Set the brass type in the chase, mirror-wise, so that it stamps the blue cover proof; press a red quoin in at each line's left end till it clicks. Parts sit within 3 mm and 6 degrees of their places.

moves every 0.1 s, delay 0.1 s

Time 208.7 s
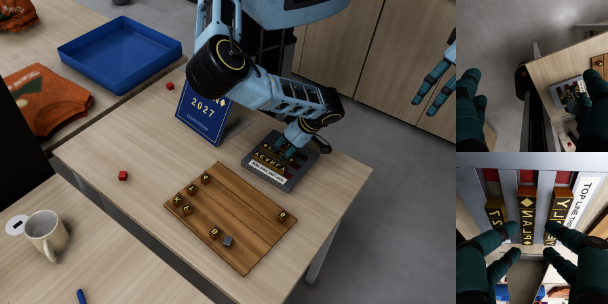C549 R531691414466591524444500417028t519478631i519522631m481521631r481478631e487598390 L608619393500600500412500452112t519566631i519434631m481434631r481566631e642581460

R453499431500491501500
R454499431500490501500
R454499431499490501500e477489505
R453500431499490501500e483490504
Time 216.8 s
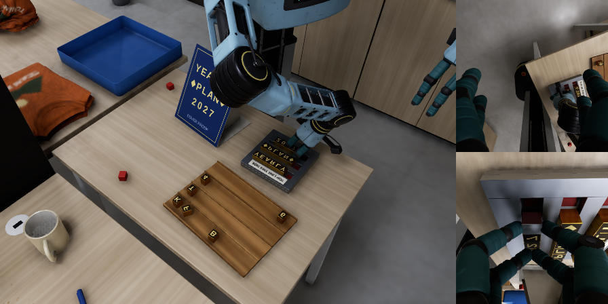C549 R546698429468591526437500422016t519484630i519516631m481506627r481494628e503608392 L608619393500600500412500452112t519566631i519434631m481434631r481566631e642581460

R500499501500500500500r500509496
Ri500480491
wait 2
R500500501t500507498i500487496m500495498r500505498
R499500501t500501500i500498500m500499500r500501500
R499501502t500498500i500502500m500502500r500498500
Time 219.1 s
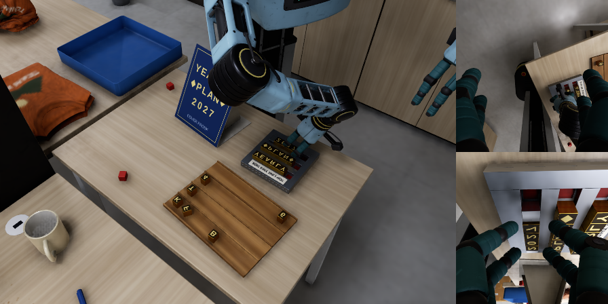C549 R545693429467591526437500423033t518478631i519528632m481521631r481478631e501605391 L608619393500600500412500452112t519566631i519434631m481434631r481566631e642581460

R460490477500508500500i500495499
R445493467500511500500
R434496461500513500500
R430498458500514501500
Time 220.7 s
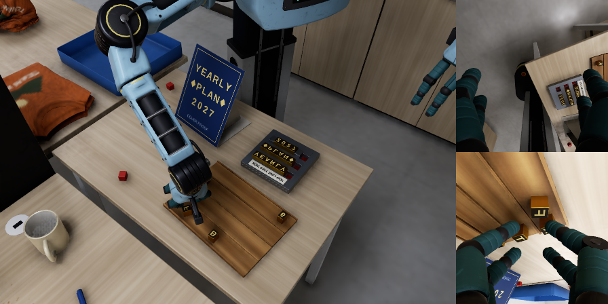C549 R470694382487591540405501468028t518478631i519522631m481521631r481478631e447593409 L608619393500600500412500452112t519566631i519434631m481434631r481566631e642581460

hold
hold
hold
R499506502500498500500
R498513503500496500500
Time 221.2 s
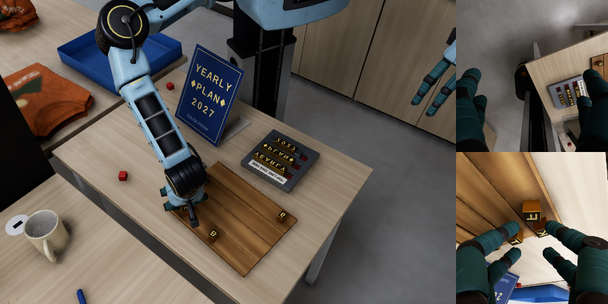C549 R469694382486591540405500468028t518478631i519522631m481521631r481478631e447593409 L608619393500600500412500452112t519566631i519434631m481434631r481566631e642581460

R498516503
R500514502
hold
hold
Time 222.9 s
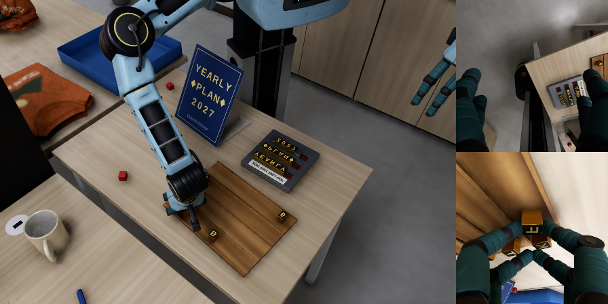C549 R469699382485591539407500463016t518484630i519517631m481507627r481495627e449595407 L608619393500600500412500452112t519566631i519434631m481434631r481566631e642581460

R502496499500482500500r500498501
R503497498500479500500
R503498498500477500500
R503499497500477500500t500508498i500488496m500499500r500501500
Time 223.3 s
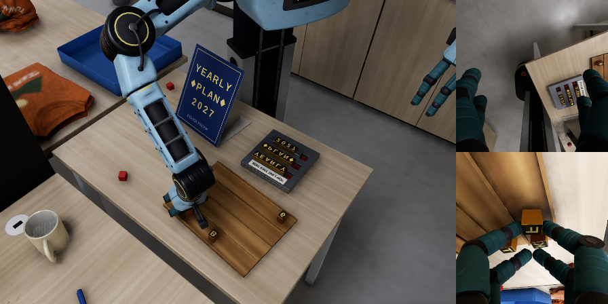C549 R469698381477591536416500446017t518484631i519517631m481508628r481492628e450595406 L608619393500600500412500452112t519566631i519434631m481434631r481566631e642581460

R503501498500478500500t500509497i500485495m500497499r500504499
R502502499499484500500t500511496i500483493m500494497r500506497
R502503500t500512496i500481492m500493497r500507497
Rt500513495i500479491m500492496r500508496
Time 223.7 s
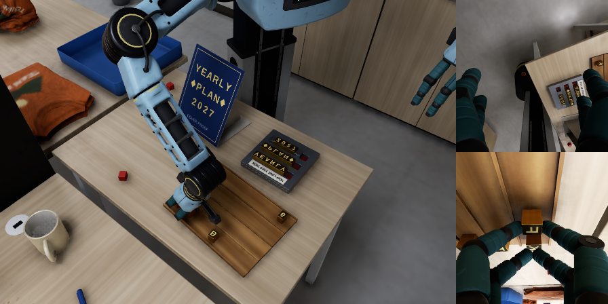C549 R470699380470591530430500429017t518484631i519517631m481507627r481494627e451595406 L608619393500600500412500452112t519566631i519434631m481434631r481566631e642581460

R500501501500499500500t500514495i500477490m500491496r500509496
Ri500478490
R500499501t500513495m500492496r500508496
Ri500479491r500507496
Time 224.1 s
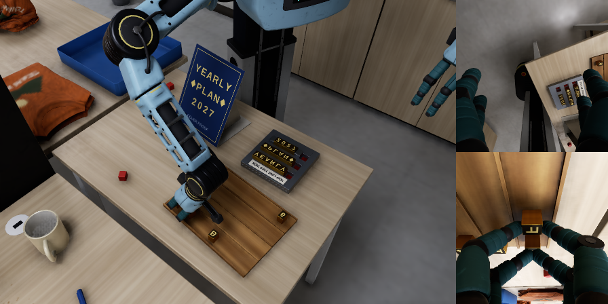C549 R470700380469591529431500428016t518484631i519517631m481506627r481495627e451595405 L608619393500600500412500452112t519566631i519434631m481434631r481566631e642581460

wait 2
Rt500512495i500480491m500493497r500506497
R501498502
hold
Rr500507497
hold
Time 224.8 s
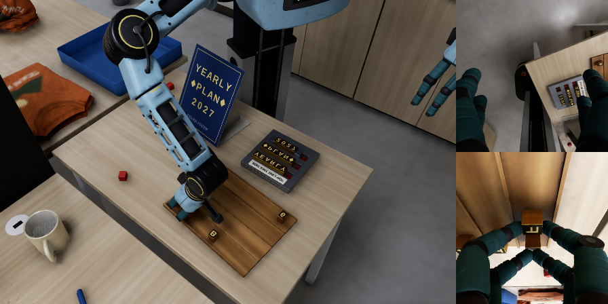C549 R470699380469591529431500428016t518484630i519517631m481506627r481494627e451595405 L608619393500600500412500452112t519566631i519434631m481434631r481566631e642581460

hold
Rt500506498i500489496m500496498r500504498
Rt500500501i500501500m500500499r500500499
Rt500498500i500502500m500502500r500498500
Rt500496500i500504500m500504500r500496500
Rt500496499i500504499m500504500r500496500
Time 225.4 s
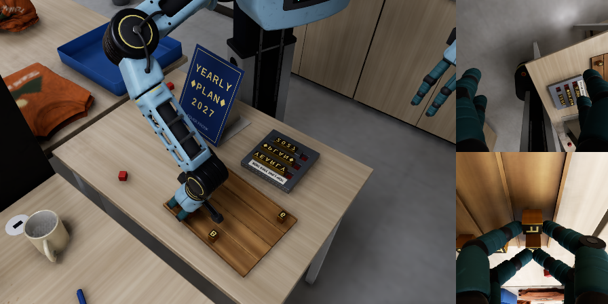C549 R470699380469591529431500428021t518482631i519519631m481508627r481493627e451595405 L608619393500600500412500452112t519566631i519434631m481434631r481566631e642581460

Ri500503500
Rt500499500m500507502r500492502
Rt500499500m500508503r500491503
Rm500509503r500491503
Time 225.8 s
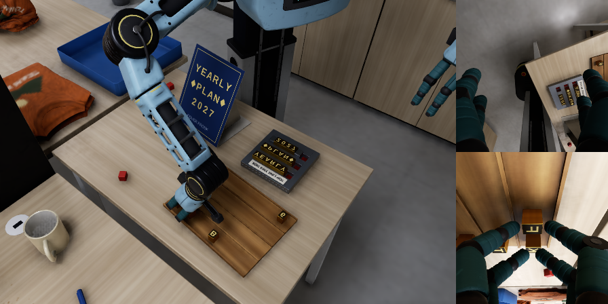C549 R470699380469591529431500428027t518479631i519522631m481515629r481486628e451595405 L608619393500600500412500452112t519566631i519434631m481434631r481566631e642581460

Rr500493502
Rr500495502
Rm500503501r500497501
R500497501
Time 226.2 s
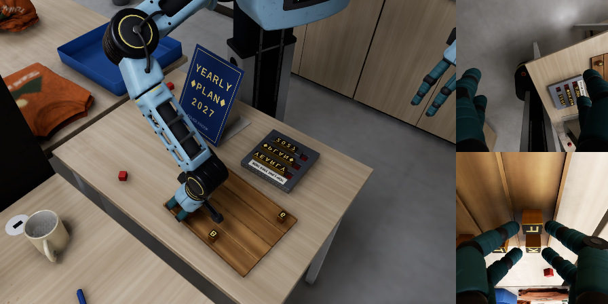C549 R470699380469591529431500428028t518478631i519522631m481520630r481479631e451595405 L608619393500600500412500452112t519566631i519434631m481434631r481566631e642581460

R500494501
R500490501
R501485501t500500501
R497482503500498500500
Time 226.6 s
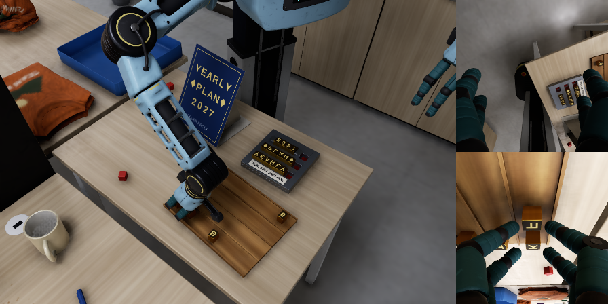C549 R470697380469591529431500428028t518478631i519522631m481522631r481479631e450594406 L608619393500600500412500452112t519566631i519434631m481434631r481566631e642581460

R491481507500496500500
R477483515500490500500
R460486525500483501500
R445490532500478501500
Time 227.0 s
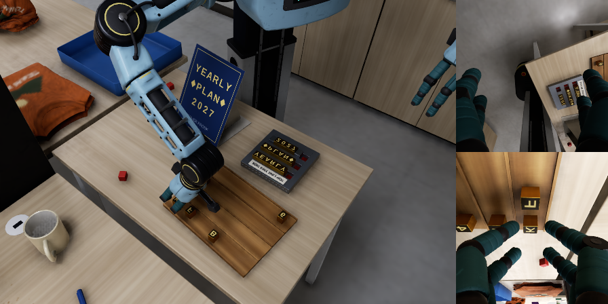C549 R464691384467591526438500421028t518478631i519522631m481522631r481479631e442592413 L608619393500600500412500452112t519566631i519434631m481434631r481566631e642581460

R436494537500474501500
R433497539500473500500
R433498540500472500500
R434500540500472501500
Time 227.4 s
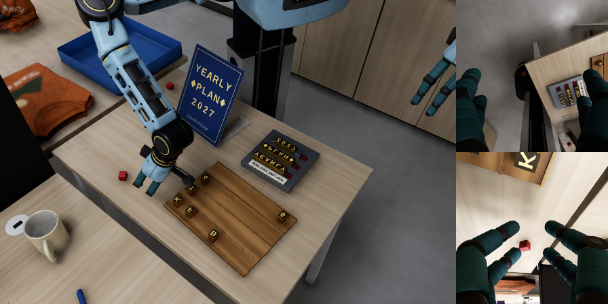C549 R442690395461591515464500407028t518478631i519522631m481522631r481479631e431587433 L608619393500600500412500452112t519566631i519434631m481434631r481566631e642581460

R435501539500473501500e486481555
R443504534500476501500
R457508527500482501500
R473509518500488501500
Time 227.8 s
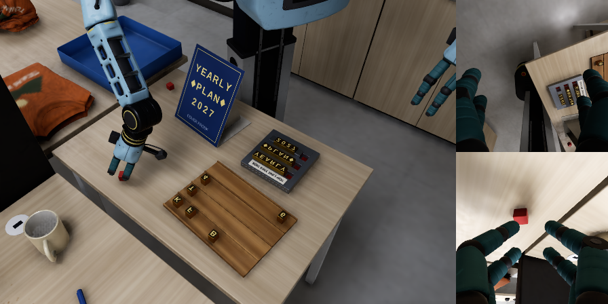C549 R423692406458591503492500400028t518478631i519522631m481522631r481478631e427581448 L608619393500600500412500452112t519566631i519434631m481434631r481566631e642581460

R486506509
hold
R499500502
R500499502500500500500
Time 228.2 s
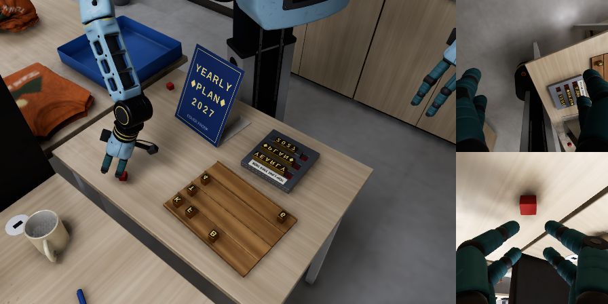C549 R419693408457590501497500400028t518478631i519522631m481522631r481478631e427581449 L608619393500600500412500452112t519566631i519434631m481434631r481566631e642581460

hold
hold
R500512502e502504485
R499524504500501500500e505505469
R499527504e506507466
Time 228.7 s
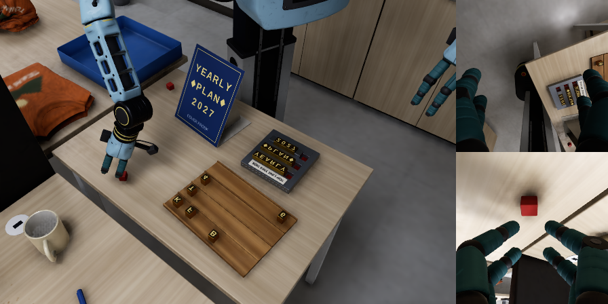C549 R419697409457590501497500400028t518478631i519522631m481522631r481478631e428581445 L608619393500600500412500452112t519566631i519434631m481434631r481566631e642581460

R500520503t500506500i500494500m500495500r500504500e505506475
R501511503e503504487
R501504502t500506500r500504500e502502493
Rt500504500m500495500r500504500
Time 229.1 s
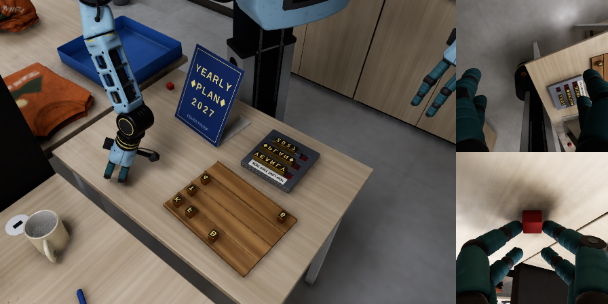C549 R419702409457590502496500400019t518483632i519519632m481518631r481482631e429583439 L608619393500600500412500452112t519566631i519434631m481434631r481566631e642581460

Rt500502499m500498500r500502500
Rt500507497i500489496m500492497r500508497
Rt500512495i500481492m500486494r500514494
Rt500514494i500478490m500483492r500517492
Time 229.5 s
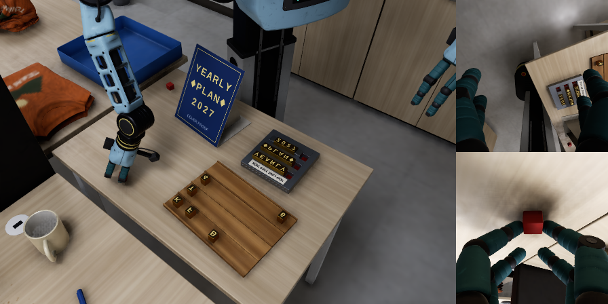C549 R419702409458591502496500400017t518485631i519518631m481511629r481489629e429583438 L608619393500600500412500452112t519566631i519434631m481434631r481566631e642581460

R500498502i500479491r500512495
R501492502m500493497
R502484501t500513495i500480492e499487506
R509475501500501500500e498483512
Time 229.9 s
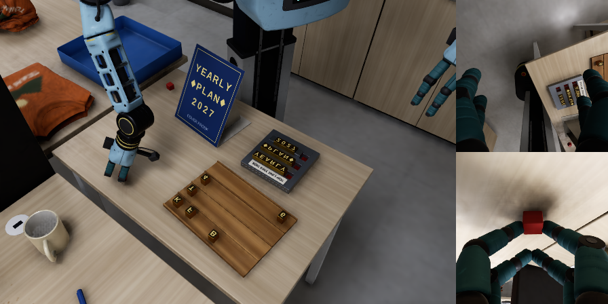C549 R419700409458591502496500400016t518485631i519517631m481506627r481494627e429582440 L608619393500600500412500452112t519566631i519434631m481434631r481566631e642581460

R519470501499503500500
R540473501498506500500t500512496m500494498r500505498
R560479501498509500500i500481493
R575488501497511500500t500511496m500495498
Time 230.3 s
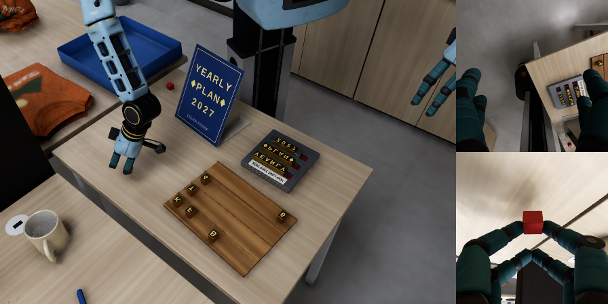C549 R429692409458591503491498400016t518485631i519517631m481506627r481493627e429578443 L608619393500600500412500452112t519566631i519434631m481434631r481566631e642581460

R582494500497513501500i500482493r500504498
R585498501497513501500t500510496i500483493m500497498
R586499501497513501500i500484494r500503499
R586499502497513501500t500509497m500498499r500502499
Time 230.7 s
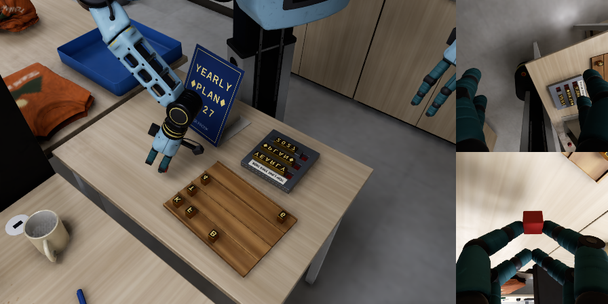C549 R456690409457590505476495403016t518485631i519518631m481506627r481493627e432585430 L608619393500600500412500452112t519566631i519434631m481434631r481566631e642581460

R587499502497513501500
R586499502497514501500e548533439
R587499502497514500500e555530442
R586499501497513501500e562528447
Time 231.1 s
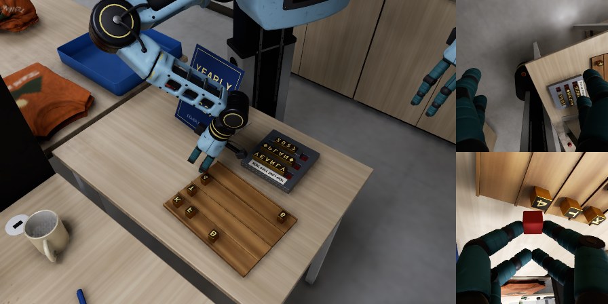C549 R485690409457590509462491408017t518485631i519518631m481506628r481493627e446597410 L608619393500600500412500452112t519566631i519434631m481434631r481566631e642581460

R586499501497513501500e567528455
R586499501498513501500e571527463
R586500502498513501500e574523470
R585500502497513501500e577519477
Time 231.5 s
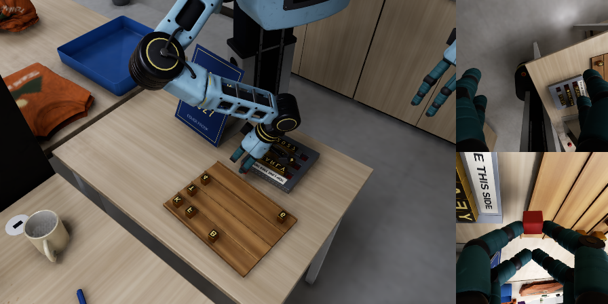C549 R513690409457589512449487415017t518485631i519518631m481506628r481493627e469606397 L608619393500600500412500452112t519566631i519434631m481434631r481566631e642581460

R581502502497512501500e574516485
R566504502498510500500
R547505502498507500500
R526504501499504499500
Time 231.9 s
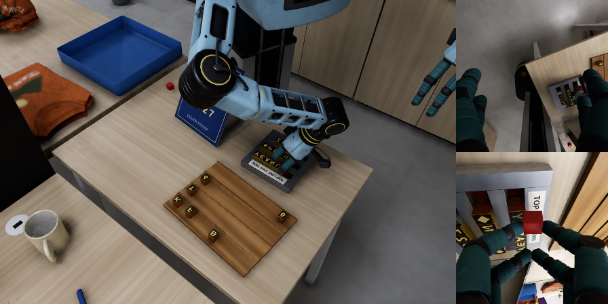C549 R536692410457589516439484422017t518485631i519518631m481506628r481493627e490611393 L608619393500600500412500452112t519566631i519434631m481434631r481566631e642581460

hold
hold
hold
hold
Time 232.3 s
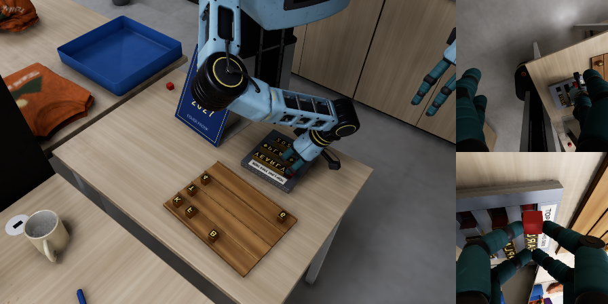C549 R539692410458589516438484423017t518485631i519518631m481506628r481493627e493611393 L608619393500600500412500452112t519566631i519434631m481434631r481566631e642581460

R500500501
hold
hold
R499500501
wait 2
R499505502
R498510503
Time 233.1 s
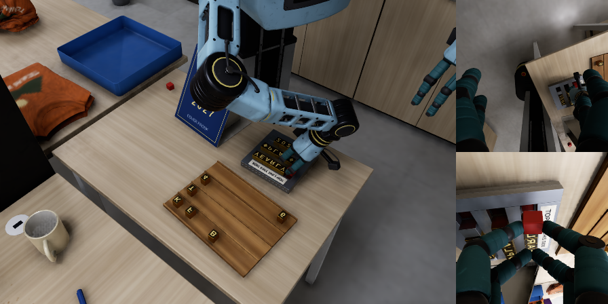C549 R538693410458589516438484423017t518485631i519518631m481506628r481493627e493611393 L608619393500600500412500452112t519566631i519434631m481434631r481566631e642581460

R498512504
R499509503
R498505503
R497503503
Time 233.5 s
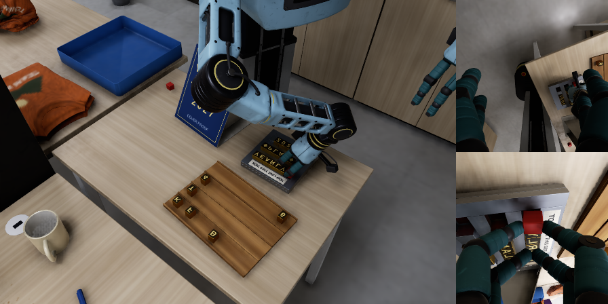C549 R538696410458589516438484423017t518485631i519518631m481506628r481493627e493613394 L608619393500600500412500452112t519566631i519434631m481434631r481566631e642581460

hold
R499501502
R501501502500500499500
R501501502501500498500
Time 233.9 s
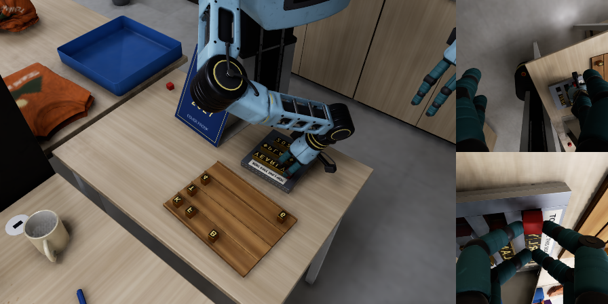C549 R537697411458589516438485423017t518485631i519518631m481506628r481493627e493613394 L608619393500600500412500452112t519566631i519434631m481434631r481566631e642581460

R500501501505500496500
R498502499508500493500
R498503497509500492500
R498504497508501493500
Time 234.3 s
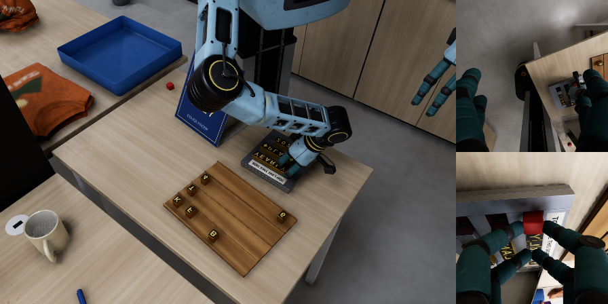C549 R537698411464590522437494422017t518485631i519518631m481506628r481493627e489613394 L608619393500600500412500452112t519566631i519434631m481434631r481566631e642581460

hold
R499502499
R499502500501500499500
hold
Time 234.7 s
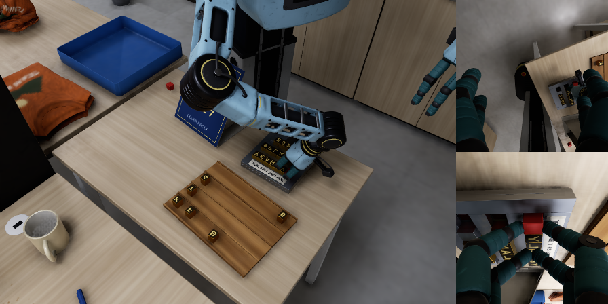C549 R537698410467591526437500423016t518485631i519517631m481506628r481493627e487613394 L608619393500600500412500452112t519566631i519434631m481434631r481566631e642581460

hold
hold
R500500501
hold
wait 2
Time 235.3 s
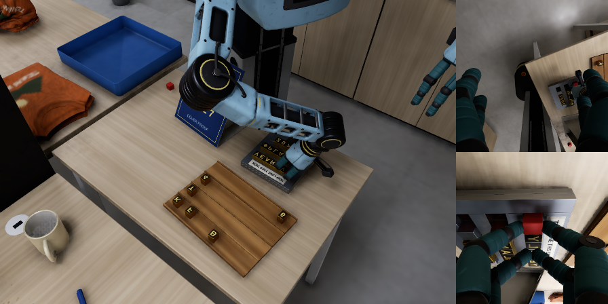C549 R537698410468591526437500422016t518485631i519517631m481506628r481493627e487613394 L608619393500600500412500452112t519566631i519434631m481434631r481566631e642581460

R500499501
hold
hold
hold
R500500501t500506498i500489496m500499499r500501499
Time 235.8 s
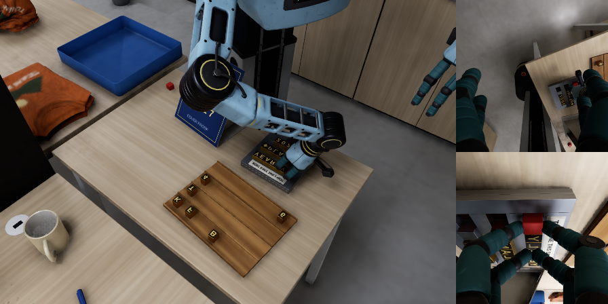C549 R537698410468591527437500422016t518485631i519517631m481506628r481493627e487613394 L608619393500600500412500452112t519566631i519434631m481434631r481566631e642581460

R500501501t500502499i500497499m500499500r500501500
R499502501t500499500i500501500m500501500r500499500
Rt500497500i500504500m500503500r500497500
Rt500495500i500506500m500507501r500494501
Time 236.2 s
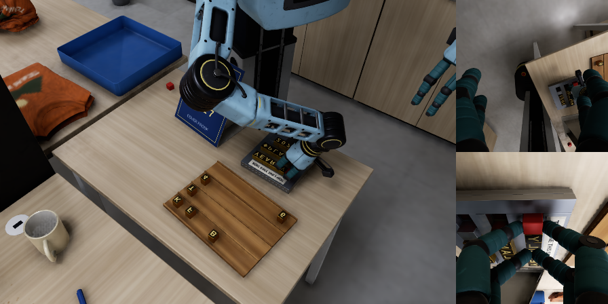C549 R537698410468591526437500422019t518483631i519518631m481507628r481492628e487613394 L608619393500600500412500452112t519566631i519434631m481434631r481566631e642581460

Rt500494500i500507500m500511502r500490502
Rt500494500i500507501m500511503r500490503
Rt500494500i500507500m500509502r500491502
Ri500506501r500494502
